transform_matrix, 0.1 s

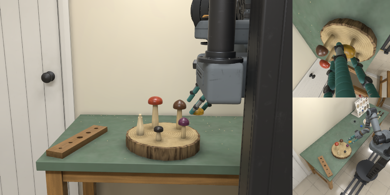R 418 166 992, 46 44 -77, -56 -53 -64, 53. Base. Camera -705 279 1274, 97 6 -22, 6 -100 0
matrix: 0.690 -0.559 0.459 0.418 -0.724 -0.532 0.439 0.166 -0.001 -0.635 -0.772 0.992; gripper: 0.053
base: 0.000 0.000 0.000

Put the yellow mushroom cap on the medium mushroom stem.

matrix: 0.691 -0.553 0.466 0.433 -0.723 -0.530 0.443 0.217 0.002 -0.643 -0.766 1.006; gripper: 0.014
